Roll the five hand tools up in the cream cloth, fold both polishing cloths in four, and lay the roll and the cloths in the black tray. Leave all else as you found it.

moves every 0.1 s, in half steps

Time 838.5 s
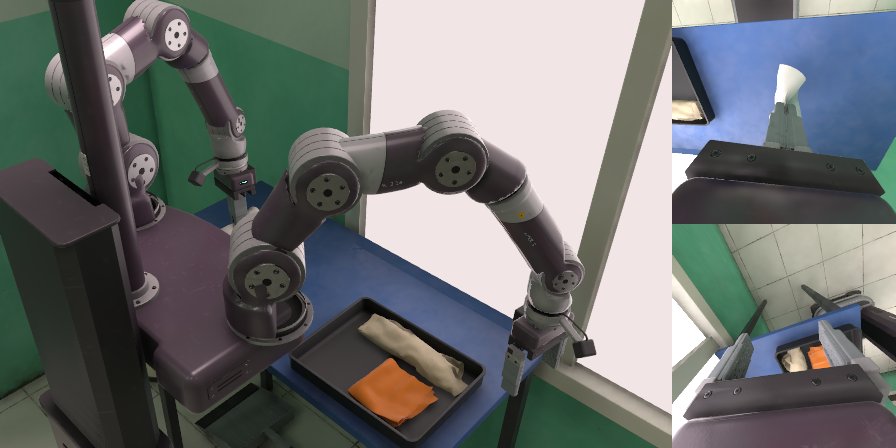C535 R586725457500600500420500439093e539616453 L454723560507599489445513582004e428608538

L551478465
L549482462499496498500
L549488459
L548492455498498497500
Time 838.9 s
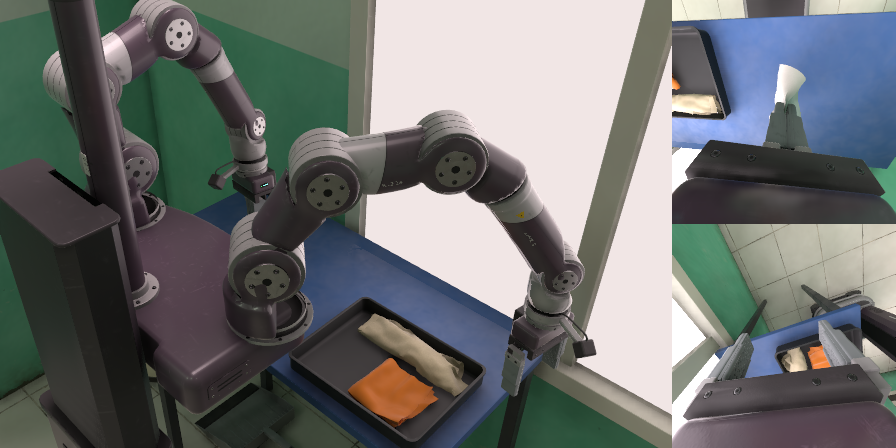C535 R586725457500600500420500439093e539616453 L465720552507599489442513581004e432605533

L546494451498498497500
L546496451
L544498453499498498500
L543498451498496497500
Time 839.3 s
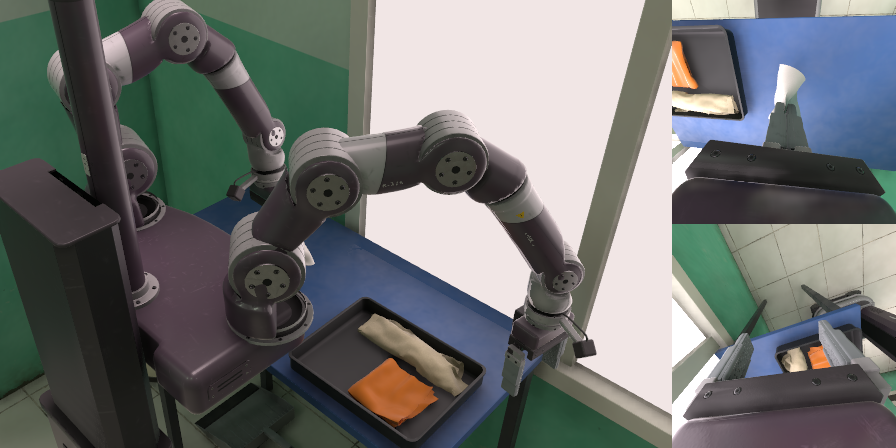C535 R586725457500600500420500439093e539616453 L475720541508599489441514580004e436605529

L545498450
L545498450498498497500
L543498451
L544498453499496498500
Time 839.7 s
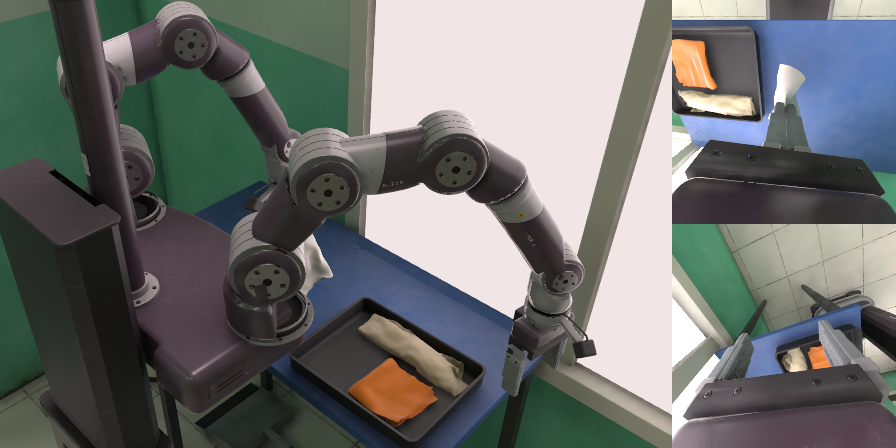C535 R586725457500600500420500439093e539616453 L484720532509599489440514579004e442605525

L545500450
L545500450498498497500
L543500451498498497500
L543500451
